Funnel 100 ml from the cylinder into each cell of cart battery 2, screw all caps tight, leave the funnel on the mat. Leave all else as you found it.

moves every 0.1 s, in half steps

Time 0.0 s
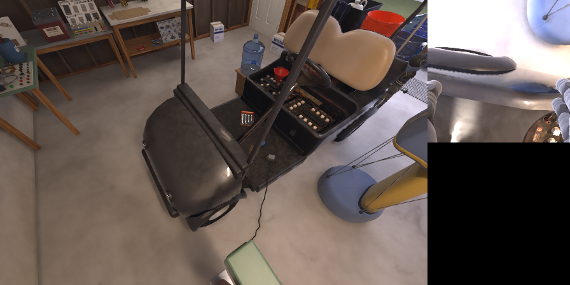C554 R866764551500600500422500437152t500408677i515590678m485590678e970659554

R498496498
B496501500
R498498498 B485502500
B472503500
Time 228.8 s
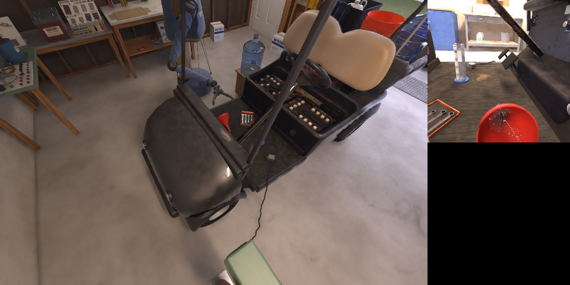C554 R522818615536514408407500464152t500391666i515607668m485607668e388766701

hold
hold
hold
R500494502
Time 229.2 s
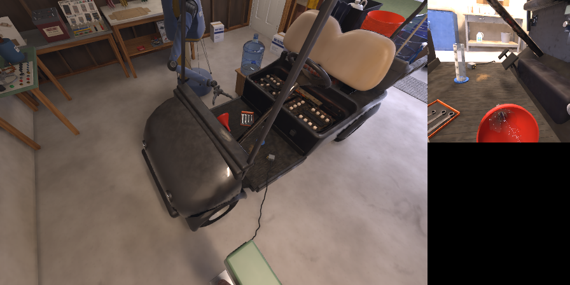C554 R522818615536514408407500464152t500391666i515607668m485607668e388766701

R500484502e502488500
R500472502e502474500
R500460502e502464500
R498452502e500460500
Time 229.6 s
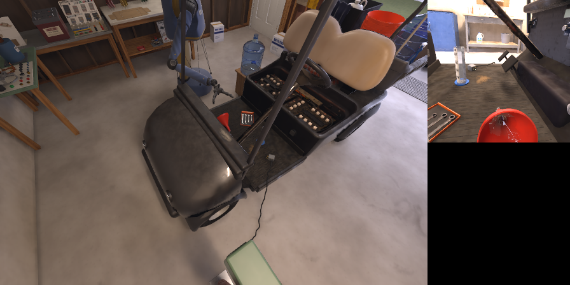C554 R522812615536514408407500464152t500391666i515607668m485607668e388760700

R498444502e498456500
R500448502e498456500
R500454502e502460500
R500456502e502462500
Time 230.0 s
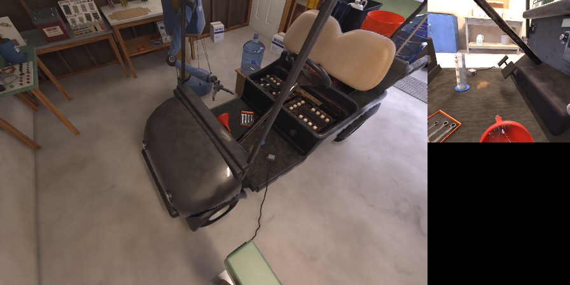C554 R522802615536514408407500464152t500391666i515607668m485607668e387751700

R500456502e502462500
R500456502e502460500
R500454502e500458500
R498454502e500460500
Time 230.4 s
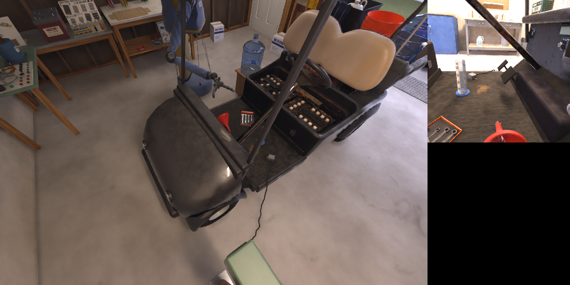C554 R522792615536514408407500464152t500391666i515607668m485607668e387741700

R498458502e502462500
R500458502e502462500
R500458502e502462500
R500458502e502462502
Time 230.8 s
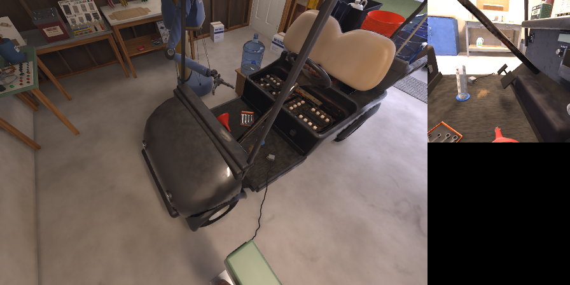C554 R522784615536514408407500464152t500391666i515607668m485607668e387732700

R500464502e504464503
R498474502e504472503
hold
hold
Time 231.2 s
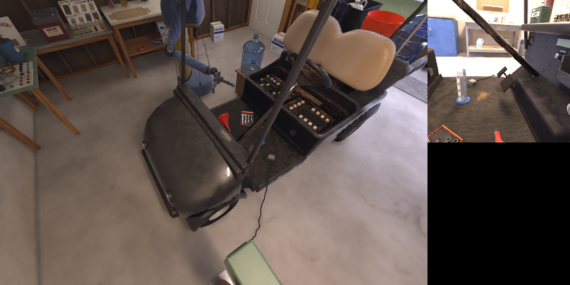C554 R522779615536514408407500464152t500391666i515607668m485607668e388727701

hold
hold
R500494502
hold
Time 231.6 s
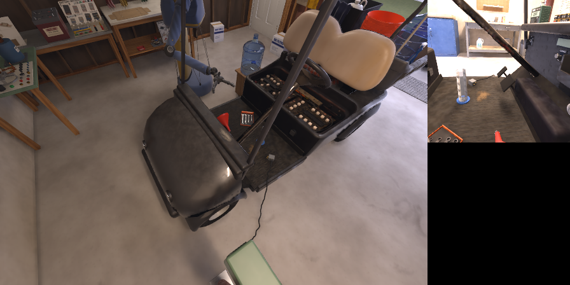C554 R522779615536514408407500464152t500391666i515607668m485607668e388727701

B501497505
B502491513
B504485521
B506479530
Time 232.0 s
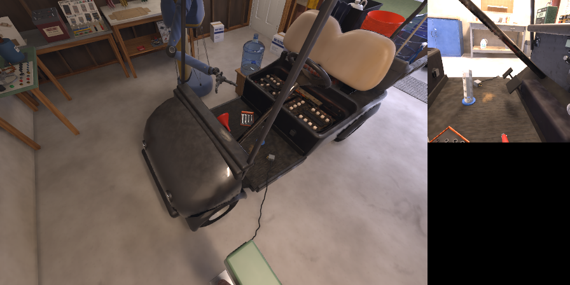C554 R531778615540514409408500460152t500391666i515607668m485607668e394727695

B508473538
B509469545
B510465551
B512461556
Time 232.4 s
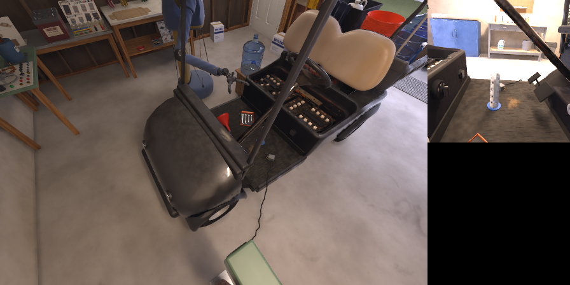C554 R566779617552514415415500448152t500391666i515607668m485607668e419727679

B513458560
B513457563
B514456564
B514456564
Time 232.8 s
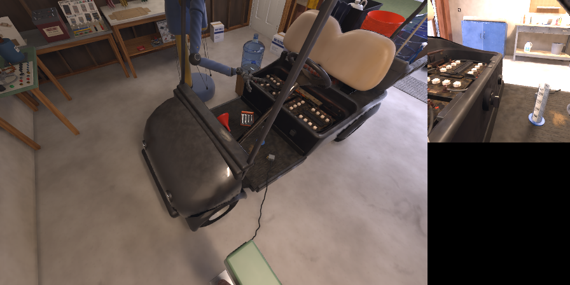C554 R613779629567514427426500433152t500391666i515607668m485607668e457727661

B513457562
B513459559
B512462555
B510466550
